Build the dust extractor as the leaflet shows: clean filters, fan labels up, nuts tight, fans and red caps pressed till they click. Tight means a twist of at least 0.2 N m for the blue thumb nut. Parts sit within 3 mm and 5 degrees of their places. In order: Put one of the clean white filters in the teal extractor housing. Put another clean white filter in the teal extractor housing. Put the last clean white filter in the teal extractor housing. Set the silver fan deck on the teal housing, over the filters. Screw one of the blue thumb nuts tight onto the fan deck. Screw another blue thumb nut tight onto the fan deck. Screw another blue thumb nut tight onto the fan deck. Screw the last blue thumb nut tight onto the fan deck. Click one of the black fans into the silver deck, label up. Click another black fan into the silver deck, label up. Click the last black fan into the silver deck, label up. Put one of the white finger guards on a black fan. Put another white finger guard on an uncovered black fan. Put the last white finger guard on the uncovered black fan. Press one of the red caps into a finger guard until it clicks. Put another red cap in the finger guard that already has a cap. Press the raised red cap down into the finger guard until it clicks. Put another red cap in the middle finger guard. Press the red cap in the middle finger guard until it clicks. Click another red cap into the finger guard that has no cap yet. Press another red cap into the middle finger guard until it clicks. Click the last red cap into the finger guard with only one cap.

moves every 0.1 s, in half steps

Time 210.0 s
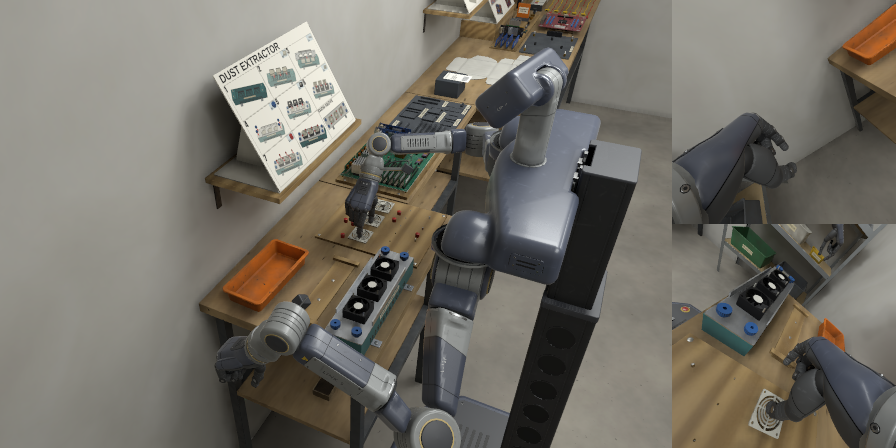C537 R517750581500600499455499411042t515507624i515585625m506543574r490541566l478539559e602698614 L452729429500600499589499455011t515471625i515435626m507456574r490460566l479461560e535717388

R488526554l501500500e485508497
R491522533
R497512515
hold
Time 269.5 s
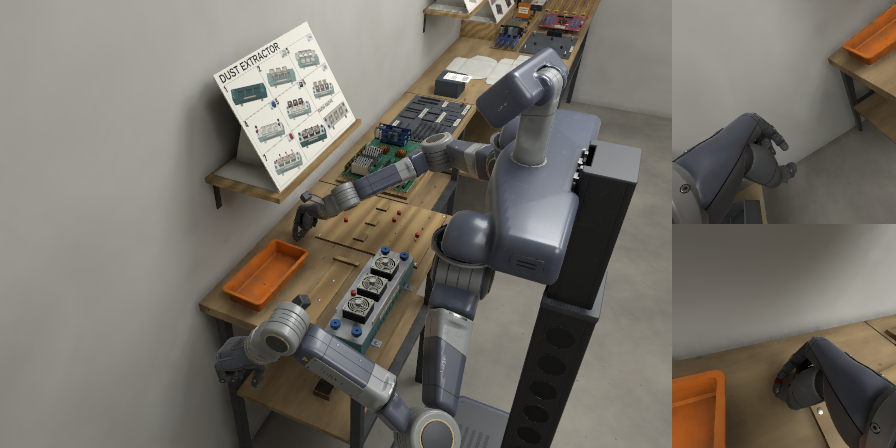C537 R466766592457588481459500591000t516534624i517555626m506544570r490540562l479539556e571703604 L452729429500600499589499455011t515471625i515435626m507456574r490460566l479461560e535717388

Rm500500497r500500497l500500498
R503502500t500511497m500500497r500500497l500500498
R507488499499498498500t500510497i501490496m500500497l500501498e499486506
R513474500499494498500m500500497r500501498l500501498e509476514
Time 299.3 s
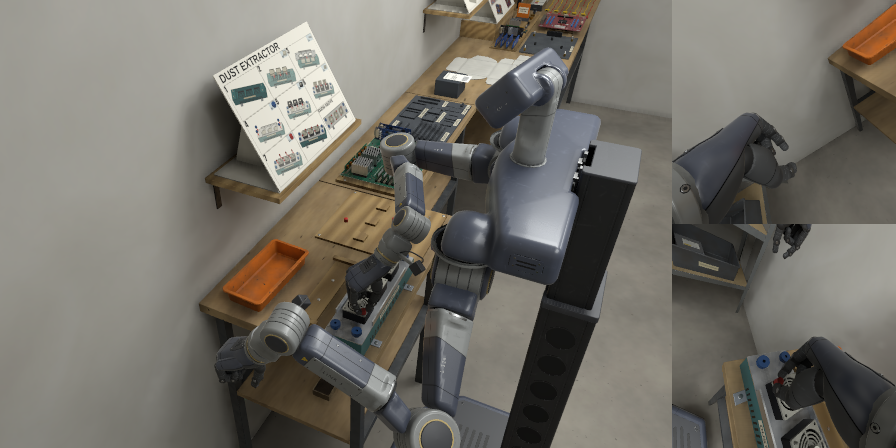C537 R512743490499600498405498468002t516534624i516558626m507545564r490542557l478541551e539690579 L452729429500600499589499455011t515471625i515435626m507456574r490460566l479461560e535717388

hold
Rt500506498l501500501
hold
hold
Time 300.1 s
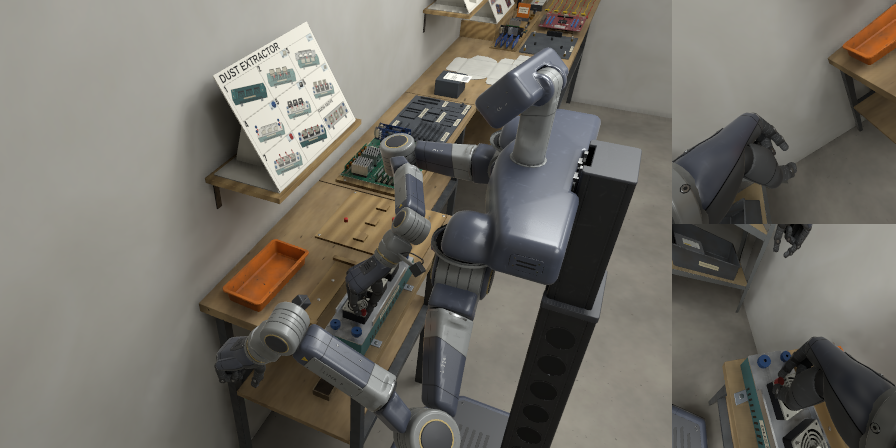C537 R512744490499600498405498468004t515533624i516559626m507545564r490542557l478541551e539690579 L452729429500600499589499455011t515471625i515435626m507456574r490460566l479461560e535717388

R500490503502500499500t500496500i500504500
R496480501504500499500t500494500i499507500m500500502r500500502l500499501
R485480494t499497500m500499505r500500503l501497503
R477488491i499503500m499500504r500499504l501498505
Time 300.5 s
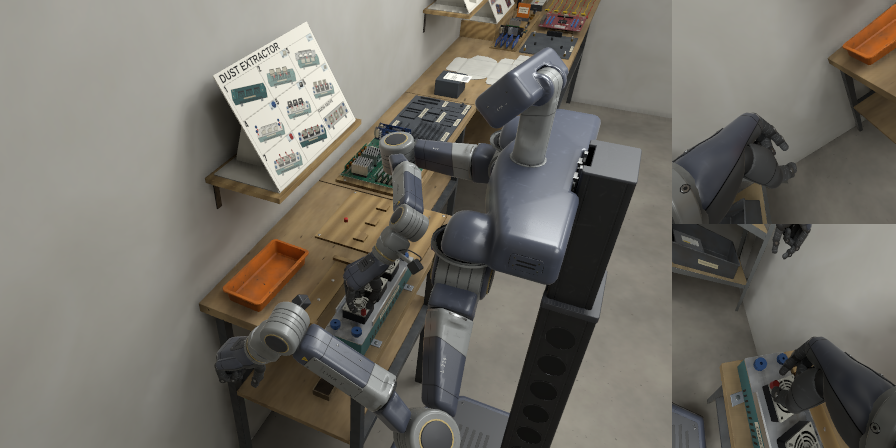C537 R511741490500600500405500468011t515528624i515564626m507545565r490542558l478541552e538688578 L452729429500600499589499455011t515471625i515435626m507456574r490460566l479461560e535717388

R484502493m499499506
R496512498m500499505r500500502l500500503e499502498
R501516502m500499504r500500502e501506502
R503520503m500500502r500500502l500500502e502508499
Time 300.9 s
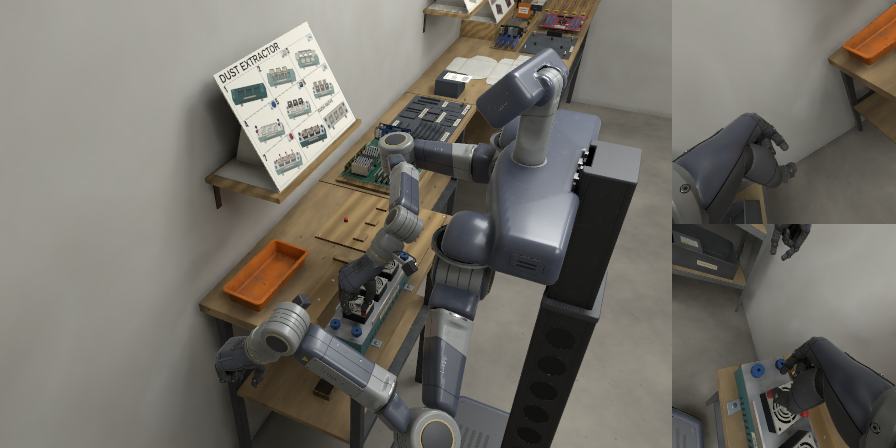C537 R508741488500600500405499468012t514528624i515566626m506543572r490541562l478539557e538688577 L452729429500600499589499455011t515471625i515435626m507456574r490460566l479461560e535717388

Rm500500502r500500502
Rt501500501r500500502l501500502
R500506503
R501494504t502500501r500499501
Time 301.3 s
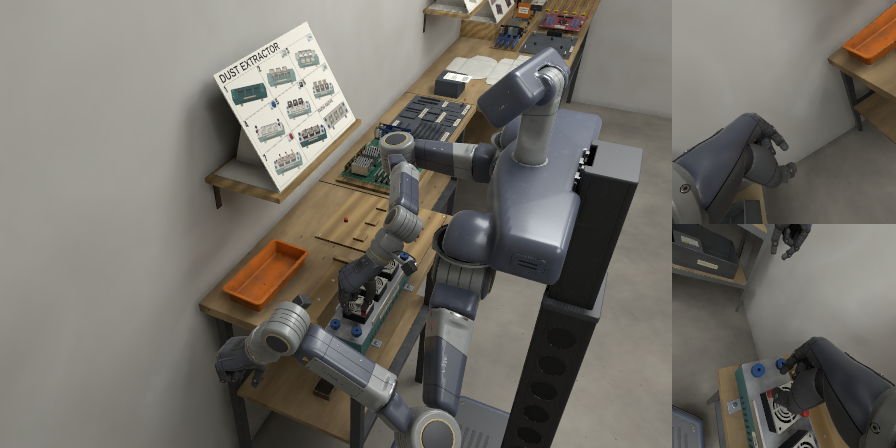C537 R508741488500600500405500468012t514528624i515566626m507543574r490541565l479539559e537687576 L452729429500600499589499455011t515471625i515435626m507456574r490460566l479461560e535717389

R503492503r500499501
hold
Rt499500500
Rt499500500
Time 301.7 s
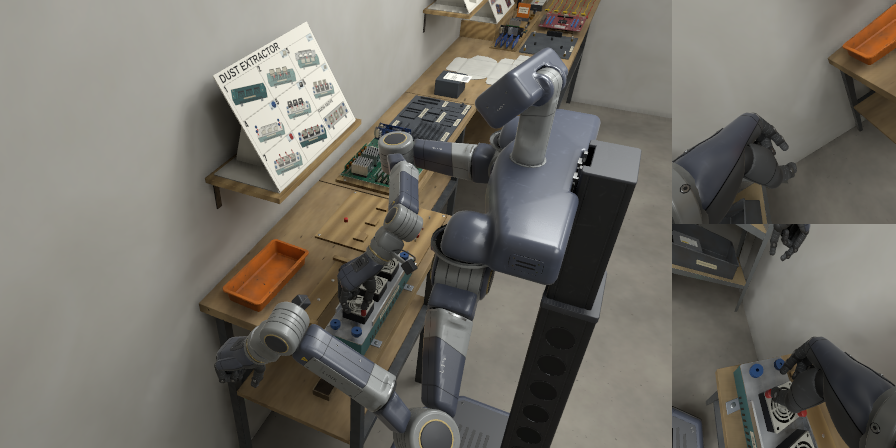C537 R508740489500600500405500468012t516528625i515566626m507543574r490540566l479539559e537687577 L452729429500600499589499455011t515471625i515435626m507456574r490460566l479461560e535717388

hold
hold
R502488512t500494500i500506500
R502480527
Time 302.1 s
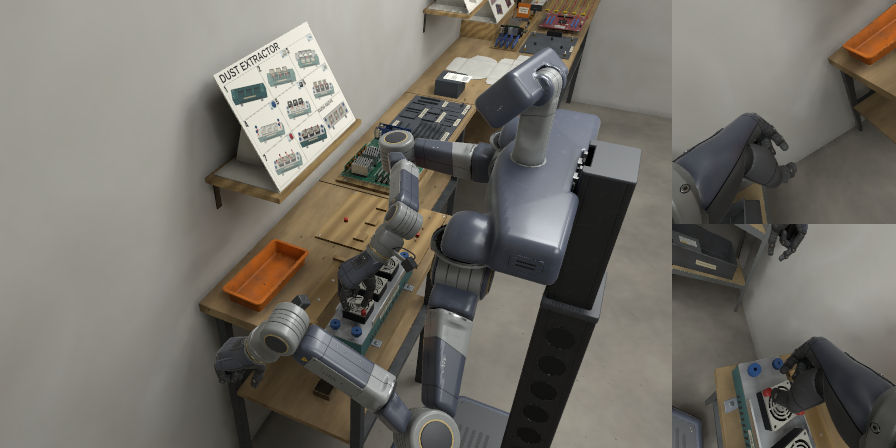C537 R508740490500600500405500468013t515527625i515567626m507543574r490540566l479539559e538687578 L452729429500600499589499455011t515471625i515435626m507456574r490460566l479461560e535717388

R501480554e529488551
R500486578e547486573
R499494597e566490586
R500504607e581494589
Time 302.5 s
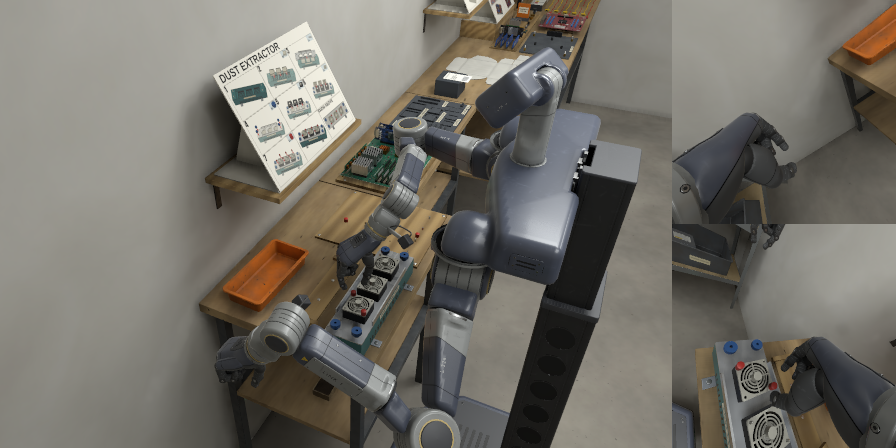C537 R507737508499600500405499468021t515522625i515572626m507543574r490540566l479539559e548684592 L452729429500600499589499454011t515471625i515435626m507456574r490460566l479461560e535717388

R500510609e590500581
R498514608e594502570
R500516607e595498559
R498520608e596496550
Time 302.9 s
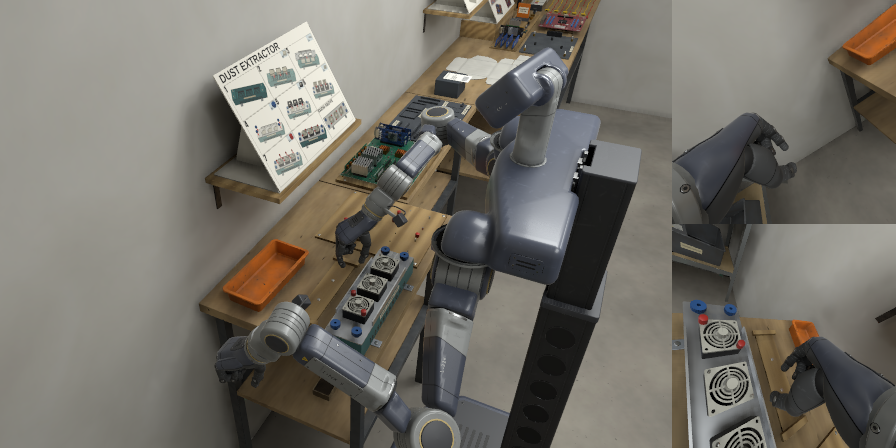C537 R507740529500600500405500468021t515522625i515572626m507543574r490540566l479539559e569684608 L452729429500600499589499454011t515471625i515435626m507456574r490460566l479461560e535717388

R498520608e592494539
R498520608e583490528
R498518608e577490522
R498518608e570492515
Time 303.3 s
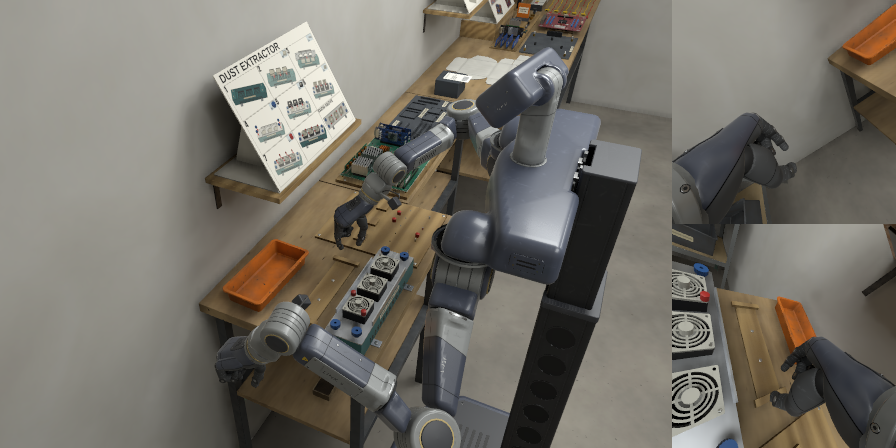C537 R506745556500600500405500468021t515522625i515572626m507543574r490540566l479539559e588682615 L452729429500600499589499455011t515471625i515435626m507456574r490460566l479461560e535717388

R498518608e560494510
R498518608
R497518606500500500500
R497518606
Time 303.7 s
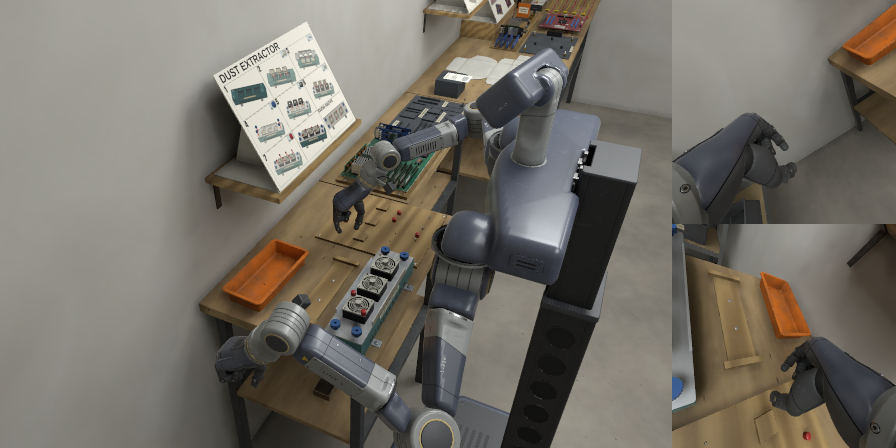C537 R505749580500600499405500468021t515522625i515572626m507543574r490540566l479539559e600683617 L452729429500600499589499455011t515471625i515435626m507456574r490460566l479461560e535717388

R498518608e527522498
R500518607e517526496
R498520598e506530495
R499522587e499526496
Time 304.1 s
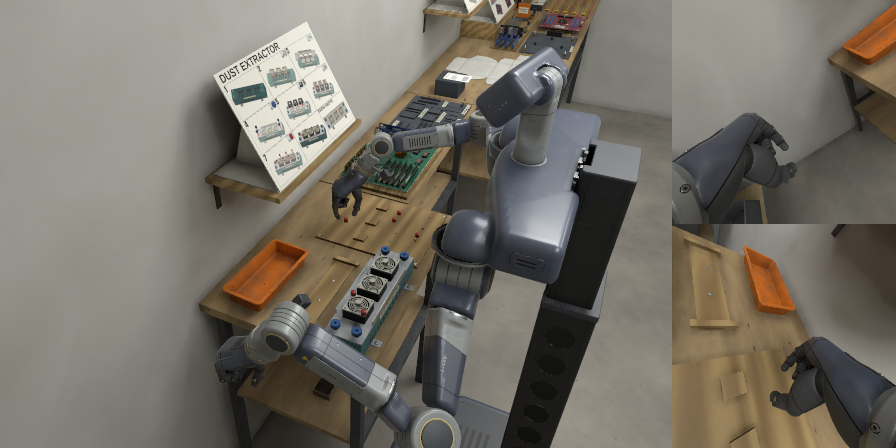C537 R504753600500600499405500468021t515522625i515572626m507543574r490540566l479539559e605689616 L452729429500600499589499455011t515471625i515435626m507456574r490460566l479461560e535717388

R500524562
R499520540
R501512520
hold
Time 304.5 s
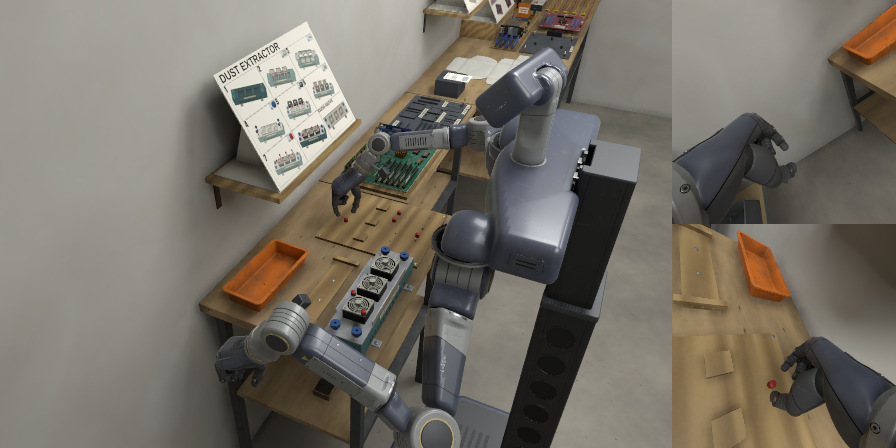C537 R504757610500600499405500468021t515522625i515572626m507543574r490540566l479539559e604693615 L452729429500600499589499455011t515471625i515435626m507456574r490460566l479461560e535717388

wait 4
R502498499
hold
hold
R503500500t500506500i500494500
R504504502t500507500i500493500
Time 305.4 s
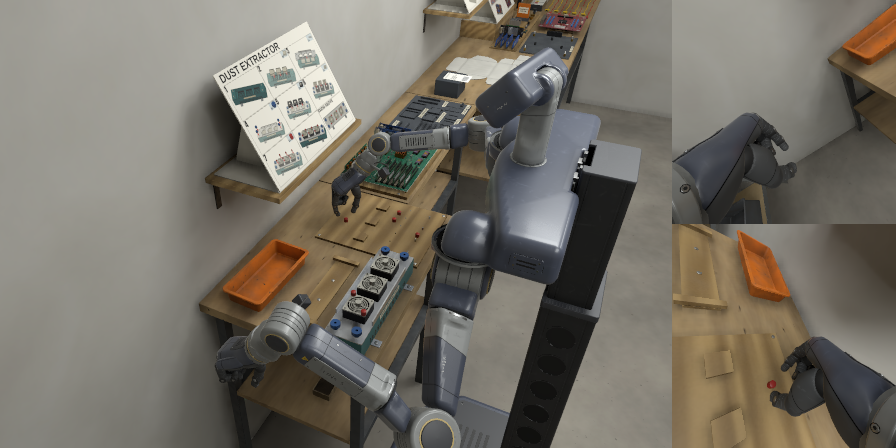C537 R504757610500600500405500468020t515522625i515572626m507543574r490540566l479539559e604693615 L452729429500600499589499455011t515471625i515435626m507456574r490460566l479461560e535717388

R503512503500502500500t500507500i500493500
R501518502t500506500i500493500
R502520499t500505500i501493500
R503518497t500505500i501493500
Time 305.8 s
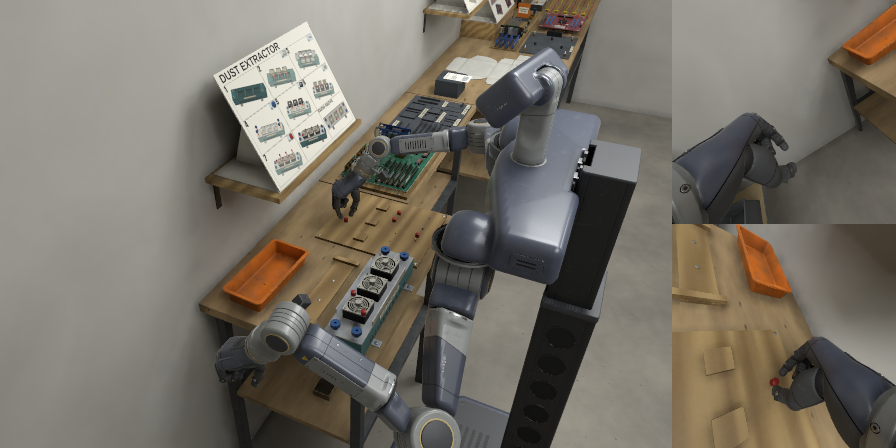C537 R504760611500600500405500469007t515530625i515563626m507543574r490540566l479539559e604695614 L452729429500600499589499455011t515471625i515435626m507456574r490460566l479461560e535717388

R502514499t500505500i501493500
R502510499t500505500i501493500
Rt500503499i500496499
Rt501508497i501492496m500500498r500500499l500501499
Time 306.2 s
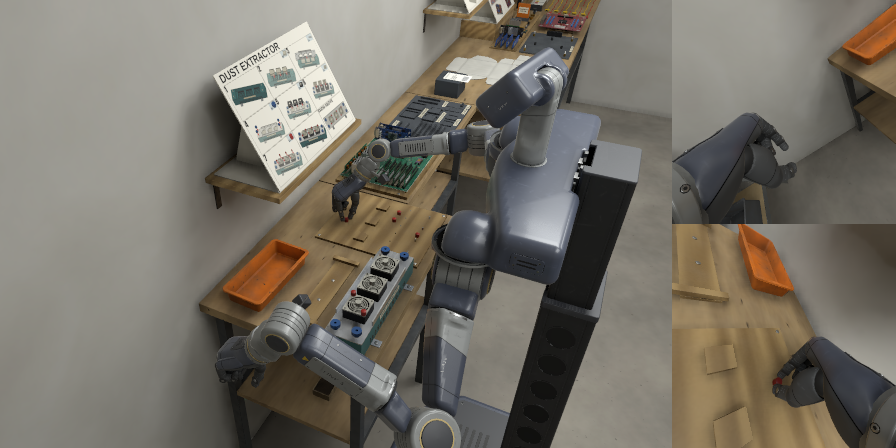C537 R504763611500600500405500469002t515533625i516557627m507543574r490540566l479539559e603697614 L452729429500600499589499455011t515471625i515435626m507456574r490460566l479461560e535717388

Rt501512495i502487494m500500497r500500497l500500497
Rt502514495m500500497
Rm500500497r500500497l501500497
Rt501513496m500500497r500500497l501501497
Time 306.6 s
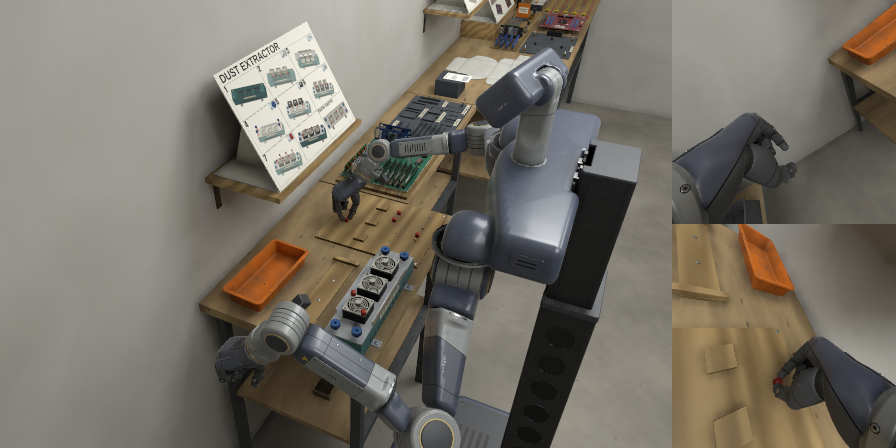C537 R504763611500600500405500469001t515534624i516557626m507543571r490540563l479539556e603697614 L452729429500600499589499455011t515471625i515435626m507456574r490460566l479461560e535717388

Rm500500497
Rm500500497r500500497l500500498
R502498499t501511497m500500497r500501497l500500498
R502486496t501510497i502489496m500500497
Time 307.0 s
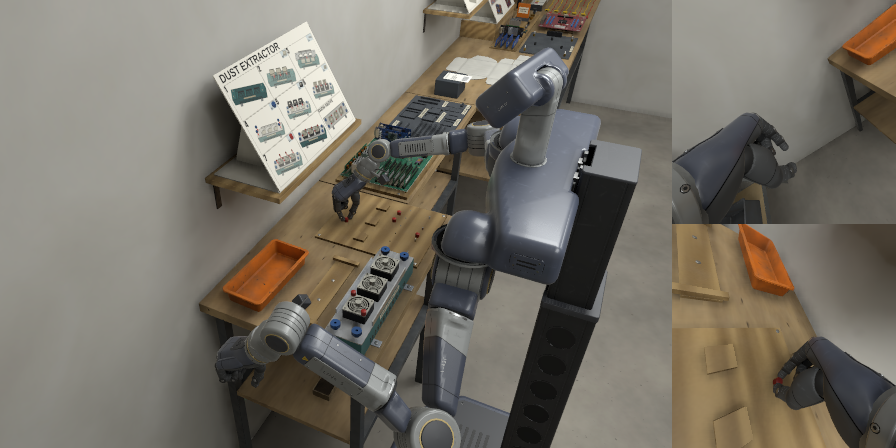C537 R504763611500600500405500469001t515534624i516557626m507543568r490540560l479540554e603697614 L452729429500600499589499455011t515471625i515435626m507456574r490460566l479461560e535717388

R502470490i502490497m500500497r500501498l500501498e502478506
R505452475t502507498i501495498m500500497r500501498e505462509
R510442455t500501500i500499500m500501498l500501499
R512442433t500502499r500501499l500501500
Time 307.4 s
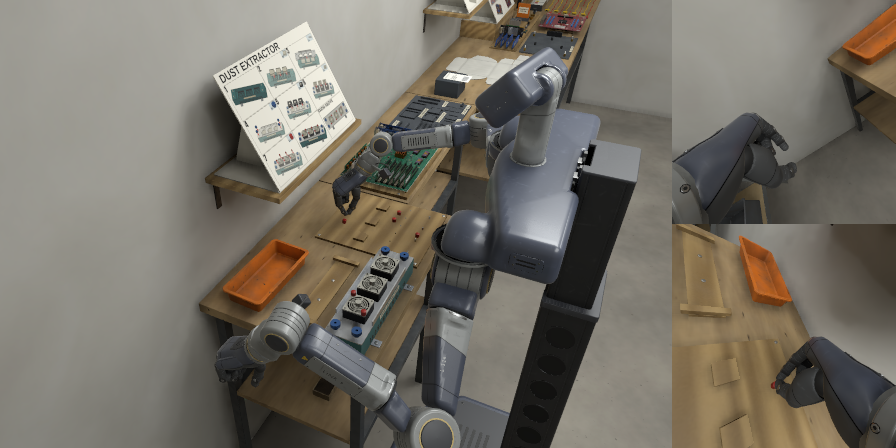C537 R504755607500600500405500469000t515540622i517550624m507544564r490542557l478540552e605690616 L452729429500600499589499455011t515471625i515435626m507456574r490460566l479461560e535717388

R511456434t500499502i500501502m499500511r500498509l500498508
R508480465t500500502i500500502
R502496493t500501501
Rt500505500
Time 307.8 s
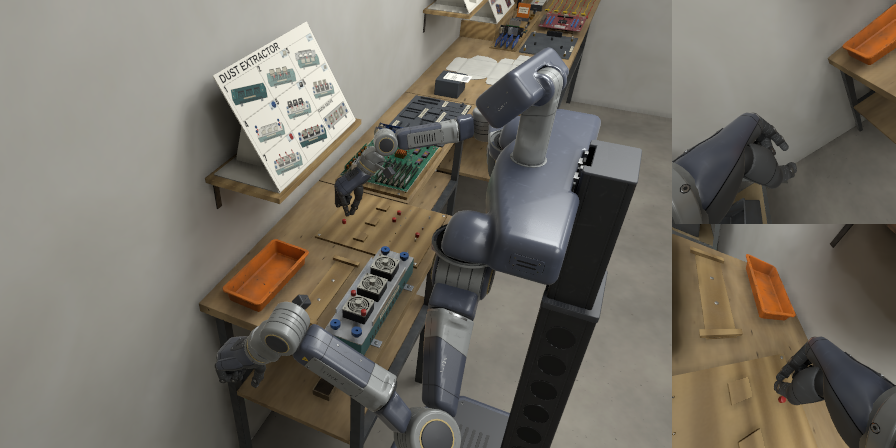C537 R506748596500600500405500469000t515538625i517552626m506543573r490540565l478539558e606686616 L452729429500600499589499455011t515471625i515435626m507456574r490460566l479461560e535717388

Rt501505499i501495499m501500500
Rt501506498m501500497r500501499l501501499
R502494509t501502499i500498500m500500498
R502488522t500492500i498509501m500500499
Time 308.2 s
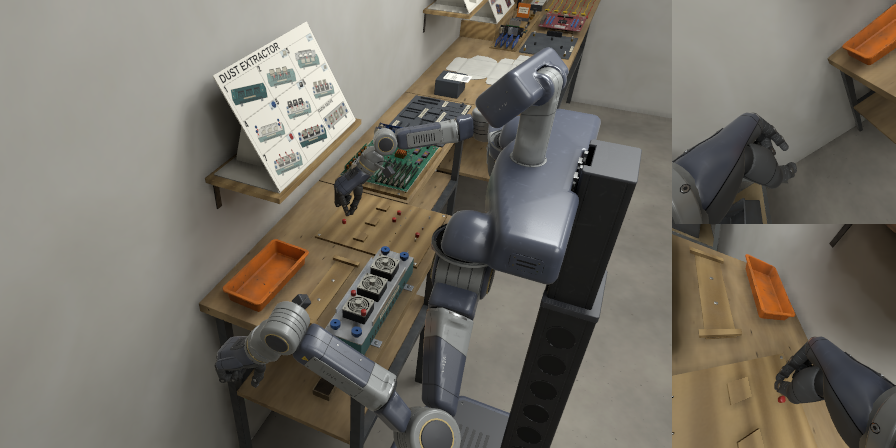C537 R506748597500600500405500469000t515540624i517551626m506544572r490541565l479539559e606686616 L452729429500600499589499455011t515471625i515435626m507456574r490460566l479461560e535717388

R503484544t500484500i497519500m500500502r500500501l500500501
R502484568t500483500i498518500m500500502
R502486581i499514499e497504500
R501492582t500495500i500507499e490500500
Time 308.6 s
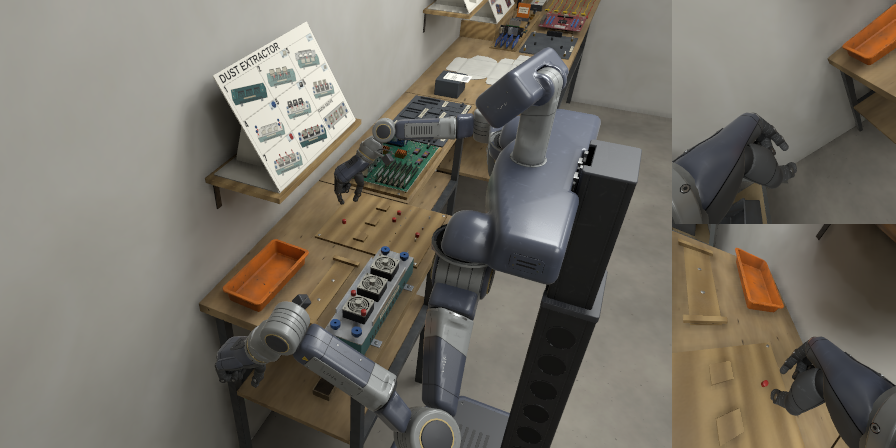C537 R506745611500600499405500469018t515523625i515569626m506544574r490541566l479539559e607687616 L452729429500600499589499455011t515471625i515435626m507456574r490460566l479461560e535717388

R501502567e489508499
R503514544
R502514522
R502506506
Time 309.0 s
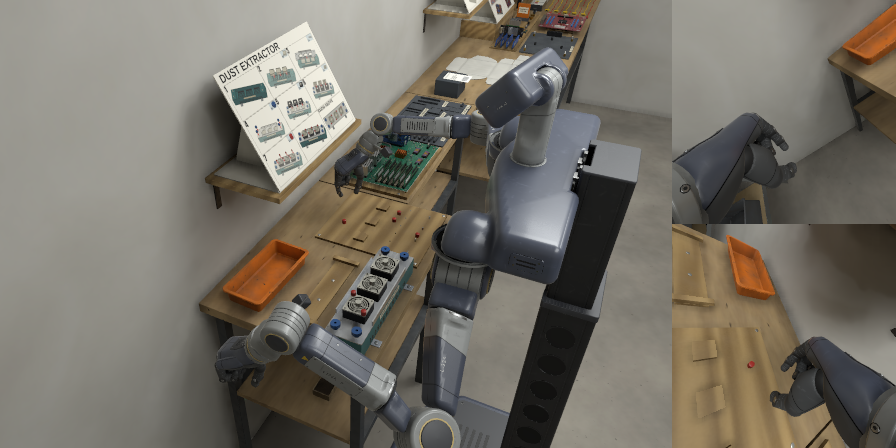C537 R506747622500600499405500469021t515522625i515572625m506544574r490541566l479539559e605689616 L452729429500600499589499455011t515471625i515435626m507456574r490460566l479461560e535717388

hold
hold
R502486496
R500478490
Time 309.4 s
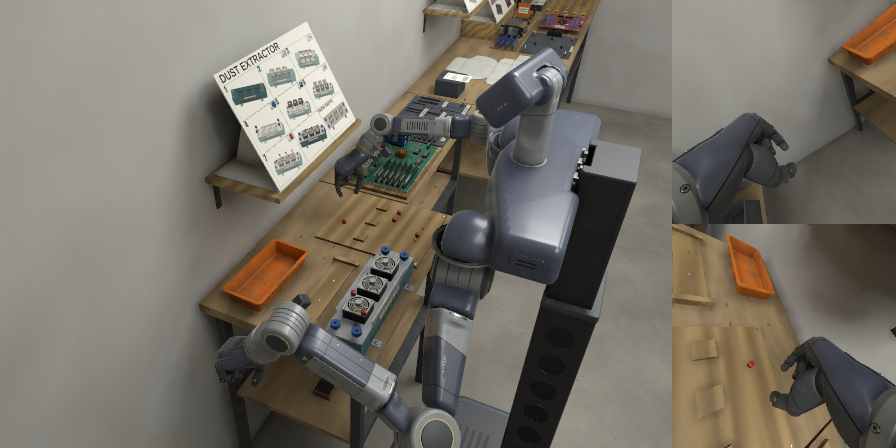C537 R506746621500600500405500469021t515522625i515572625m506544574r490541566l479539559e605689616 L452729429500600499589499455011t515471625i515435626m507456574r490460566l479461560e535717388

R497496471
R495522450
R491542448e493512498
R487548456
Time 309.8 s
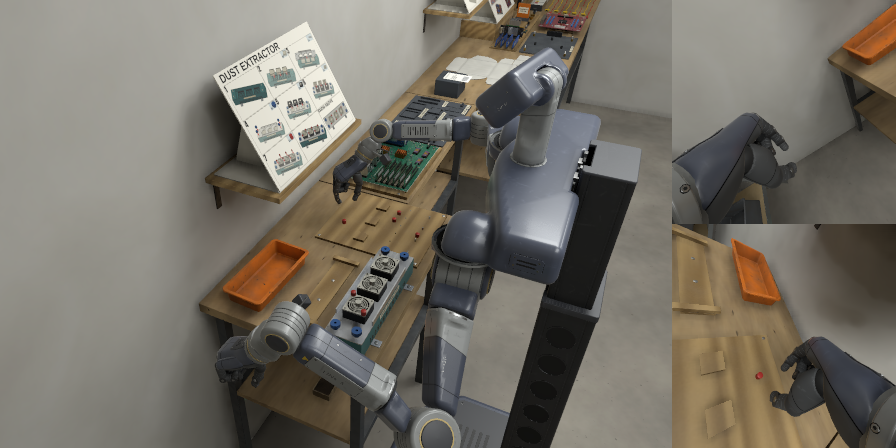C537 R505748614500600500405500469021t515522625i515572625m506544574r490541566l479539559e605690616 L452729429500600499589499455011t515471625i515435626m507456574r490460566l479461560e535717388

R490544472
R494534484
R499518493
hold
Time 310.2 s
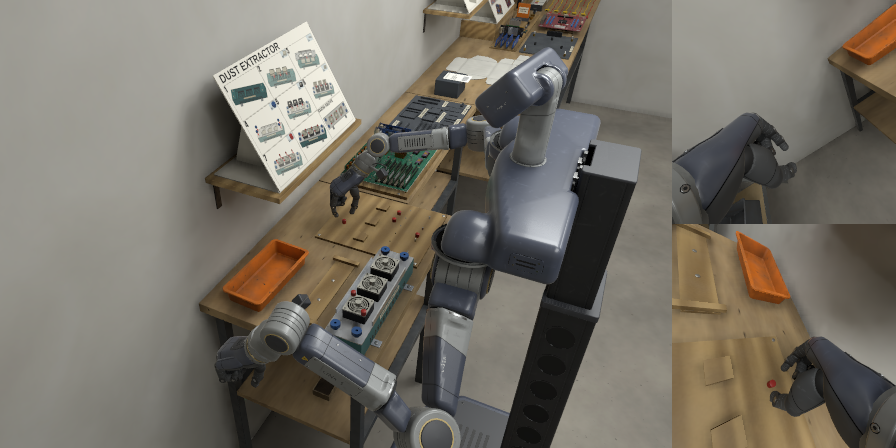C537 R502757609500600500405500469021t515522625i515572625m506544574r490541566l479539559e603693615 L452729429500600499589499455011t515471625i515435626m507456574r490460566l479461560e535717388

hold
hold
R503502503502498499500t500507500i500495500
R501508504
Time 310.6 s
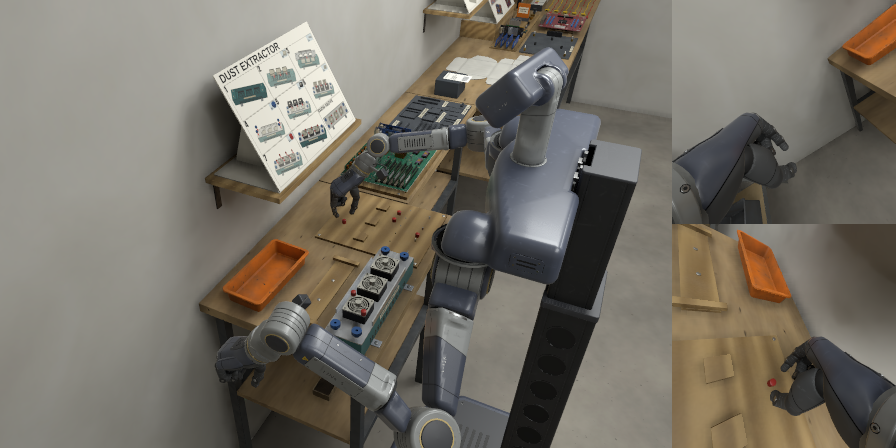C537 R503758609501600500405501468017t515525625i515570626m506544574r490541566l479539559e603693615 L452729429500600499589499455011t515471625i515435626m507456574r490460566l479461560e535717388

R500514503i500495500
R501518502t500505500i500495500
R503520500t500505500i500495500
R502518499i500495500
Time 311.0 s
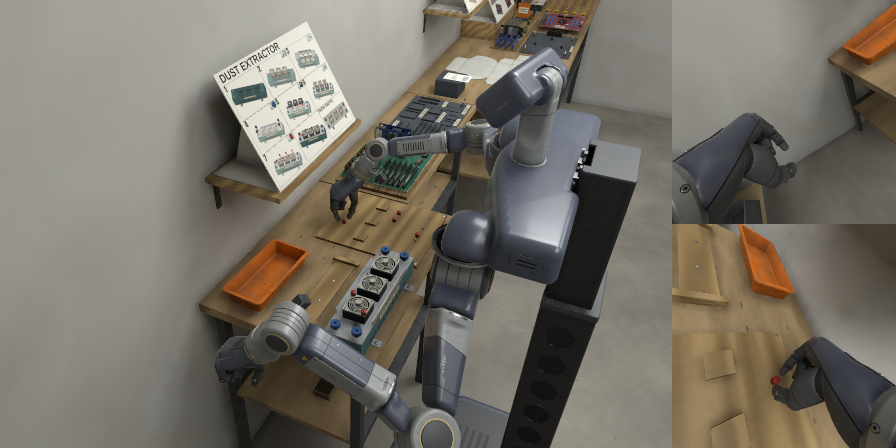C537 R502761609501600500405501468008t515531625i515564626m506544574r490541566l479539559e602696614 L452729429500600499589499455011t515471625i515435626m507456574r490460566l479461560e535717388

R502514499t500505500i500494500
R503510500t500505500i500494500
Rt500505500i501494500
Rt500502499i500497499
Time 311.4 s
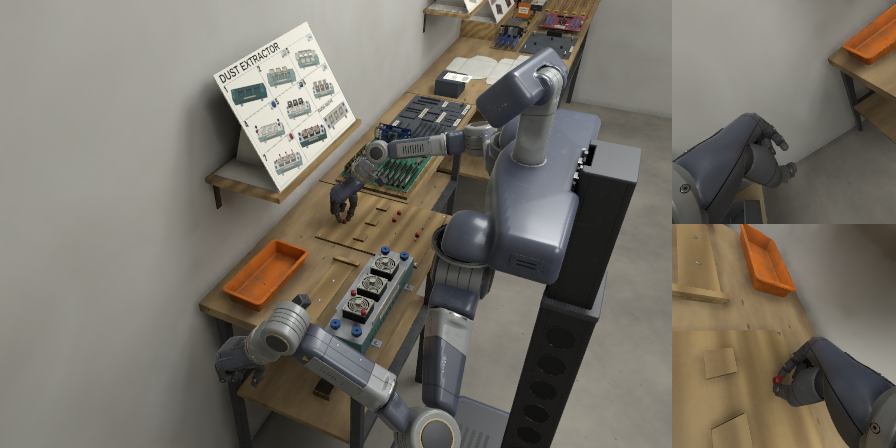C537 R502763609500600500405501468001t515535625i516559626m506544574r490541566l479539559e602697614 L452729429500600499589499455011t515471625i515435626m507456574r490460566l479461560e535717388

Rt500506497i501493497m500500498r500500499l500500499
Rt501509496i502490496m500500497r500500497l500500497
Ri501492497l501500497
R502498499t501506499i501495499m500500497r500500497
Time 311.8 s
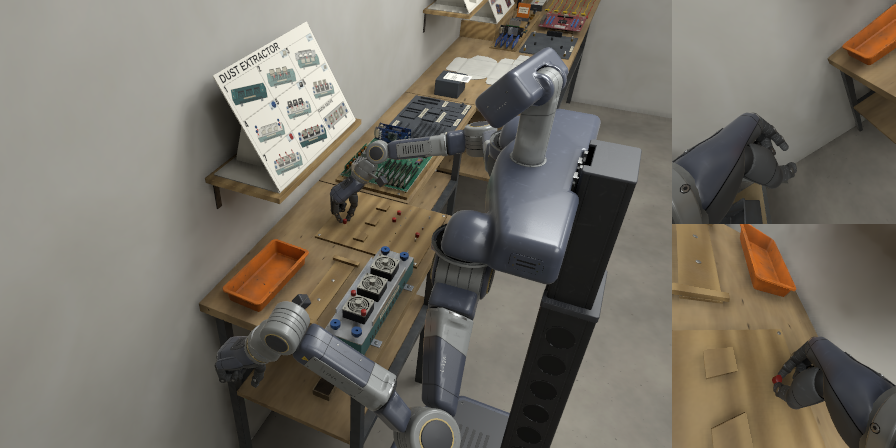C537 R503764609501600500405501468000t515536624i516558625m506544572r490541563l479539557e602697614 L452729429500600499589499455011t515471625i515435626m507456574r490460566l479461560e535717388

Rt500504499i500497499m500500497r500500497l501501498
Rm500500497
Rt501504499m500500497r500501498l500501498
hold
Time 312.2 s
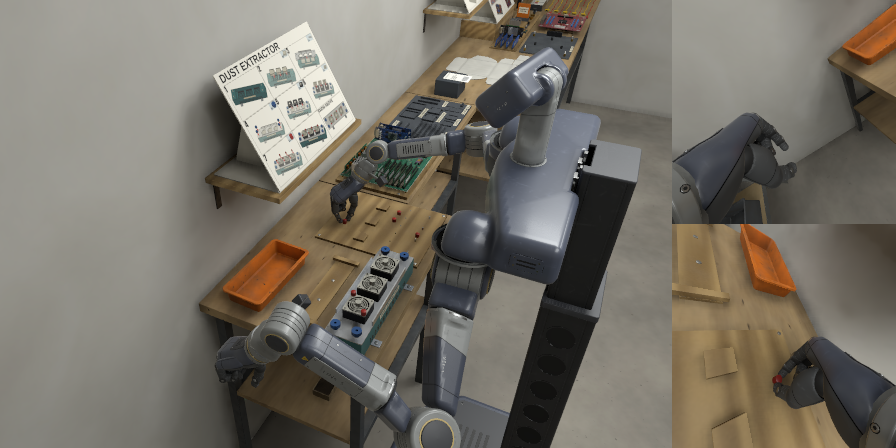C537 R503764609501600500405501468001t515535624i516559625m506544568r490541560l479540555e602697614 L452729429500600499589499455011t515471625i515435626m507456574r490460566l479461560e535717388

R502496499e498494501
R502484496e503488503
R502470490e504482505
R505454475e506468508
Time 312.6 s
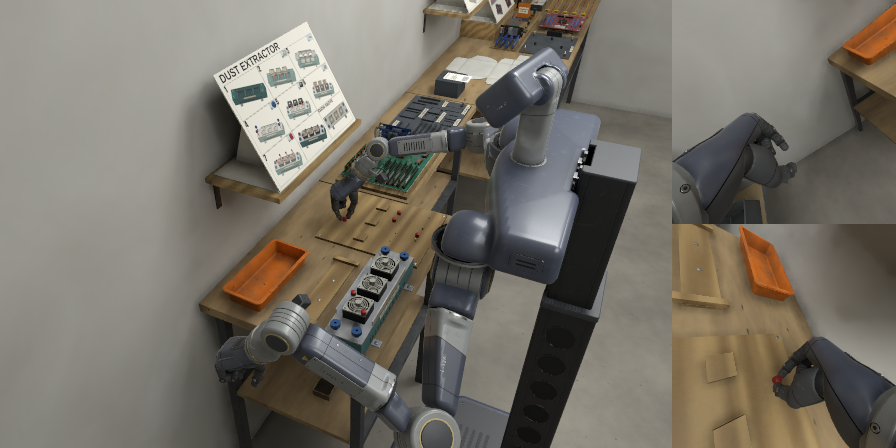C537 R503759608500600500405501468001t516535624i516558625m506544567r490541560l479541554e602695615 L452729429500600499589499455011t515471625i515435626m507456574r490460566l479461560e535717388

R510442458e512462508
R515442436e512456508
R515448418e508458506
R517460408t500506499i501494499e498462504
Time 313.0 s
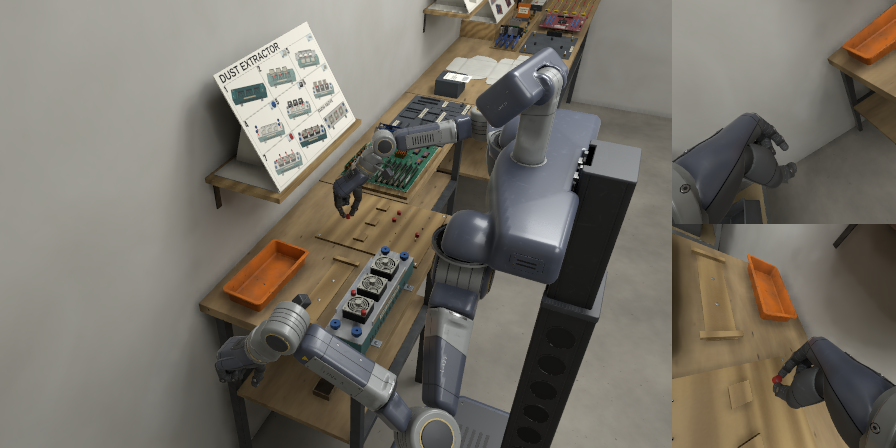C537 R505747592500600501405500468001t516535624i516558625m506544567r490541560l479541554e605685616 L452729429500600499589499455011t515471625i515435626m507456574r490460566l479461560e535717388

R519468404t500507498i501494498m500500499r499500499e493462504
R518474402i501493498m500500498r499501498l500500499e484464503
R518478399t500508497i501492497m500500498l500501498e474472500
R518480399i501492497m500500497r500501498e466478500
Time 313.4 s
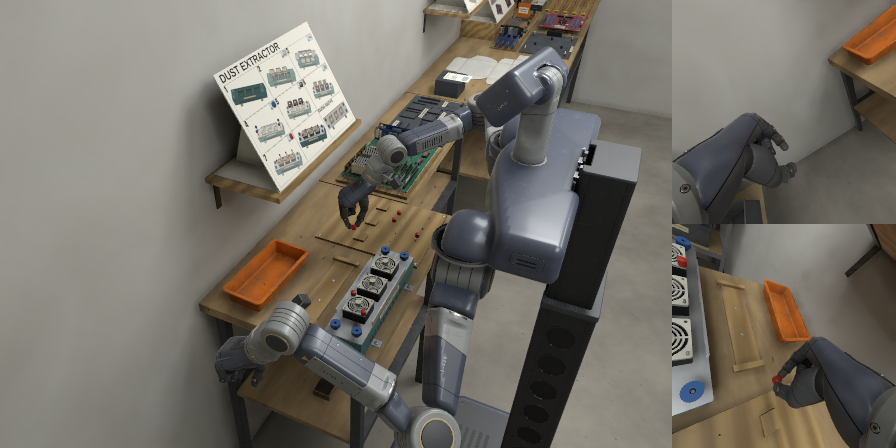C537 R509742571500600501405501468000t515536624i516558625m507544566r490542558l478541553e602678617 L452729429500600499589499455011t515471625i515435626m507456574r490460566l479461560e535717389

R518482399r500501498l500501498e456484497
R518482399t501508498m500501498r500501498
R519484401
R521486400
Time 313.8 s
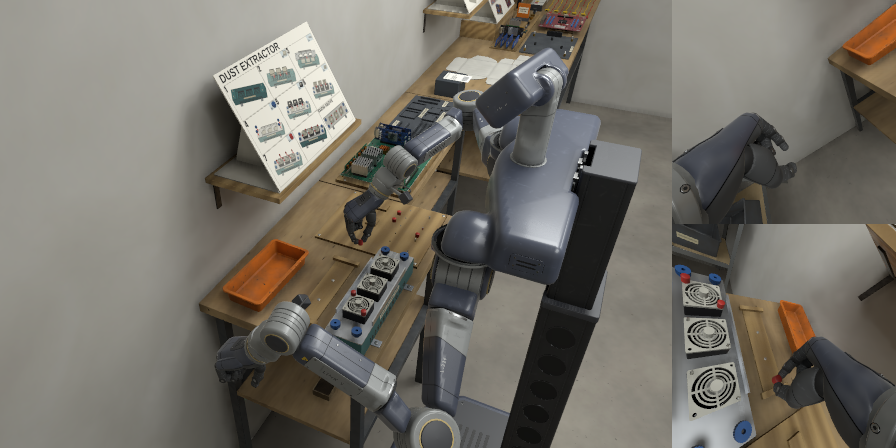C537 R513738549500600501405501468000t515536624i516558625m507545563r490543556l478542551e591676616 L452729429500600499589499455011t515471625i515435626m507456574r490460566l479461560e535717388

R519490401
R517498408e417508475
R515506420e422512471 Le497502500
R511516444t501507498i501494498
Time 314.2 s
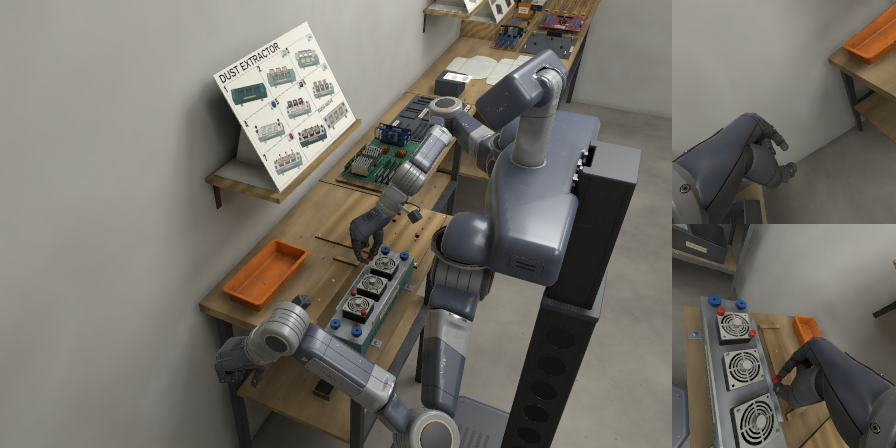C537 R516739529500600500405501468000t515536624i516558625m507545563r490543556l478542551e574678611 L452729429500600499589499455011t515471625i515435626m507456574r490460566l479461560e534717388

R509520467500498500500t501506498
R507514486t501504499i501497499m500499502r500499501l501499501
R503504497500500500500m500499503r500499502l501499502
Rm500499503r500499503l501499503
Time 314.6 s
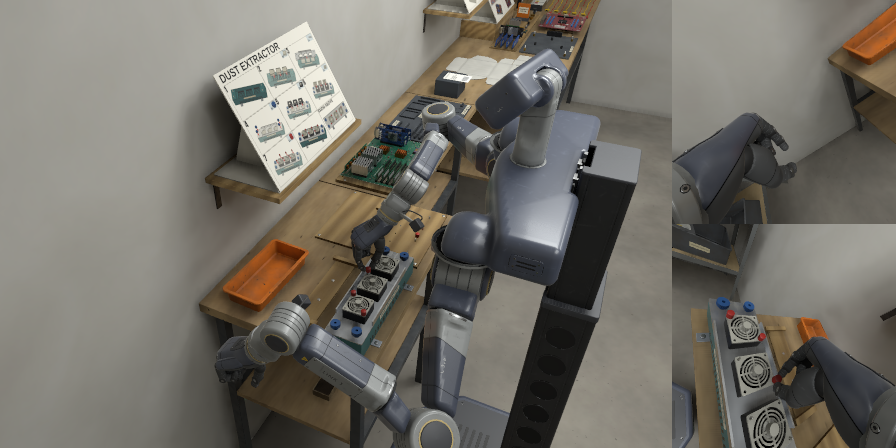C537 R517741527501600501405501467001t515536624i516559625m507544565r490542557l479541552e569682609 L452729429500600499589499455011t515471625i515435626m507456574r490460566l479461560e535717388

Rt500504499m500500502
hold
R501500504500502503500
R499502506498502504500
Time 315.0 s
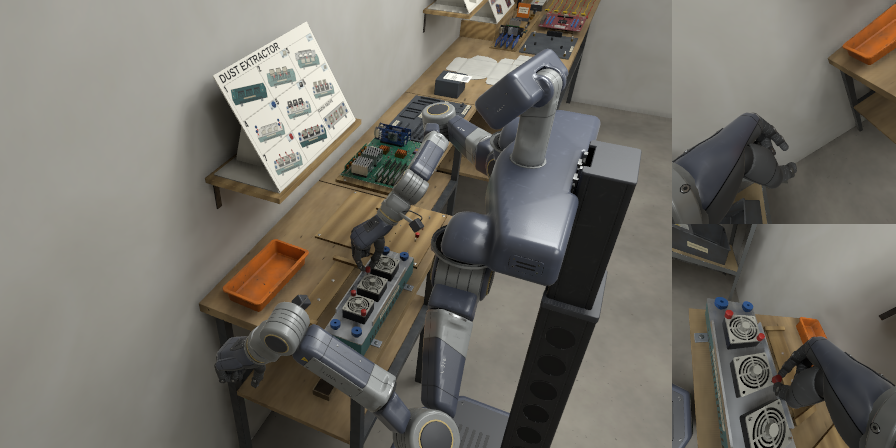C537 R516741527500600501405500468001t515536624i516559625m507544567r490542560l479541554e570682609 L452729429500600499589499455011t515471625i515435626m507456574r490460566l479461560e535717388

R503506503
R503508503
R503508500
R503506500
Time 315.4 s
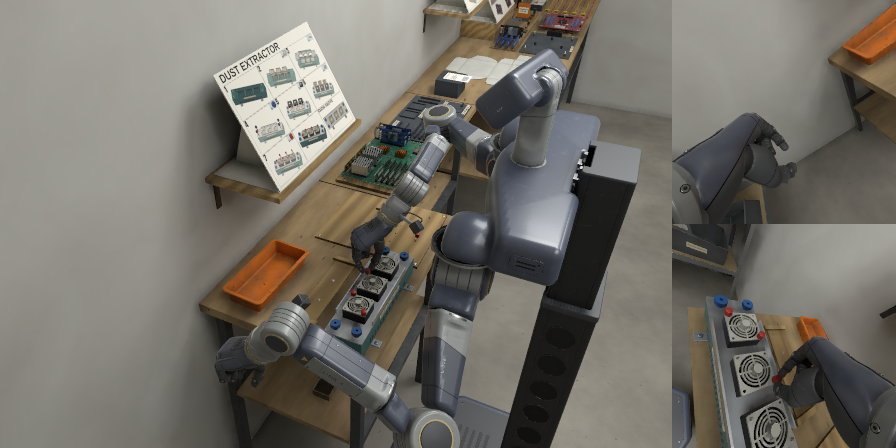C537 R516743527499600500405499468001t515536624i516559625m507544567r490542560l479541554e571684609 L452729429500600499589499455011t515471625i515435626m507456574r490460566l479461560e535717388

R503506500
R501508502
hold
hold
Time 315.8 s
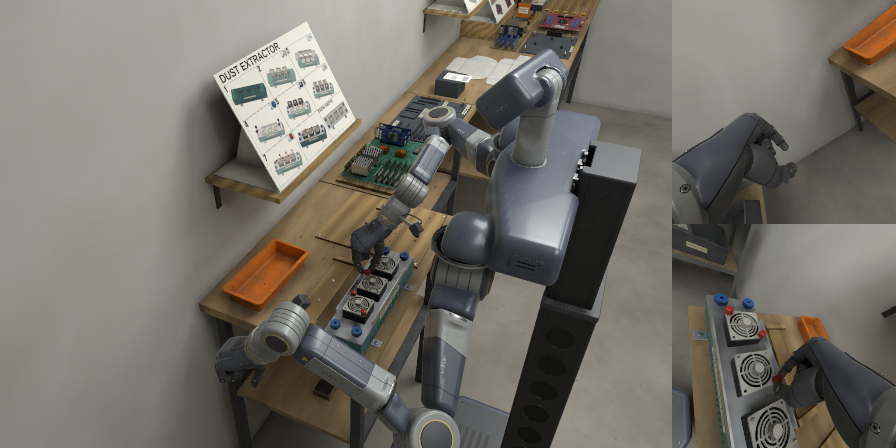C537 R516744527499600500405499468001t515536624i516559625m507544567r490542560l479541554e571685609 L452729429500600499589499455011t515471625i515435626m507456574r490460566l479461560e535717388

hold
Rt501502500i500498500
Rt499500500i500499500
Rt500498500i500501500
R503498500t500497500i500503500
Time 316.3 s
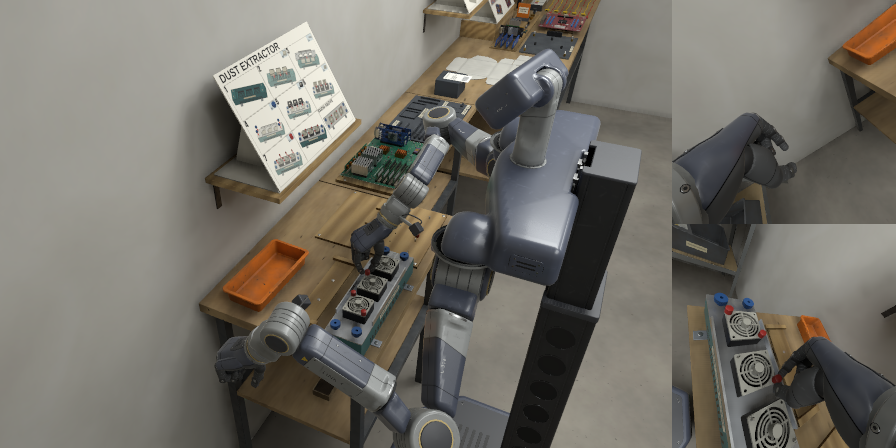C537 R516744527499600500405499468003t515534624i516559625m507544567r490542560l479541554e571685609 L452729429500600499589499455011t515471625i515435626m507456574r490460566l479461560e535717388

R501488494t500496500i499504500
R497480490499500498500t500494500i499505500m500500502r500499502l500499501
R485480489r500498503l500499503
R475488489i500503500m500500502r500498503l500498503
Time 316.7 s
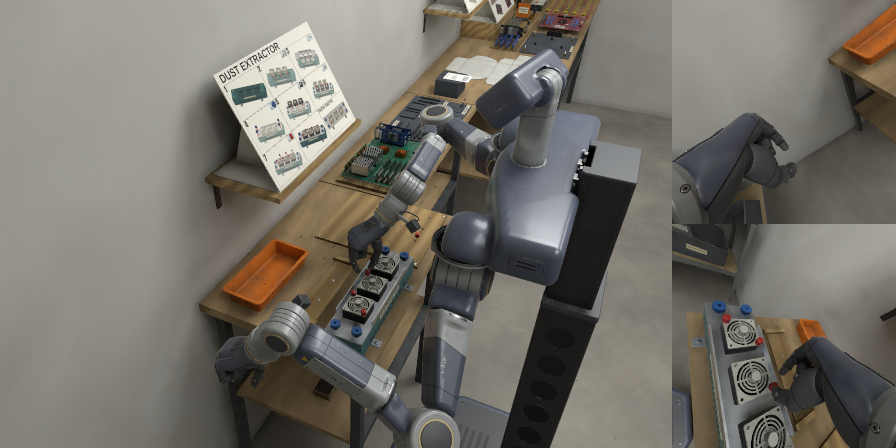C537 R513741525500600500405500468011t515529624i516564625m507544569r490540562l479540556e568683608 L452729429500600499589499455011t515471625i515435626m507456574r490460566l479461560e535717388

R484502493m500500502r500499503
R496512498m500500502l500500502
R501518502i499500500m500500502r500500502e499502498
R503522503i499500500m499500502e500508497
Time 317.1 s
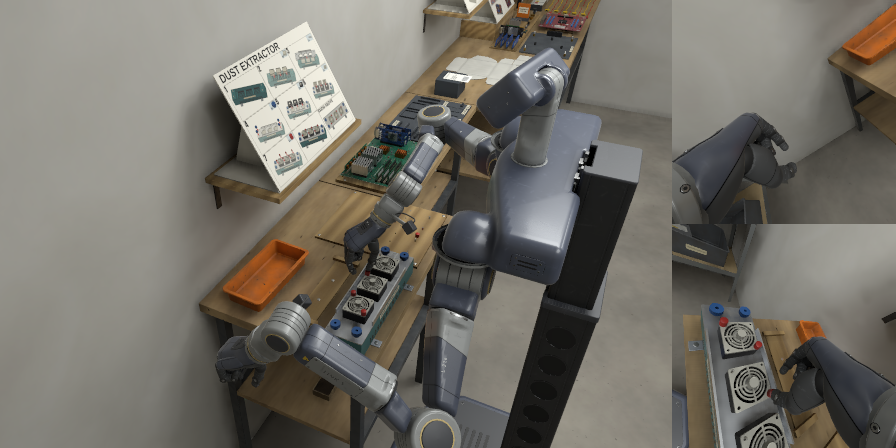C537 R512742524500600500405500468015t514525625i516566625m507544571r490540564l478539558e566682607 L452729429500600499589500454011t515471625i515435626m507456574r490460566l479461560e535717388

Rt501504500m499500502r500501502l501500501
Rt502505500m500500502
R500502503t503505500
R500490503m500500502
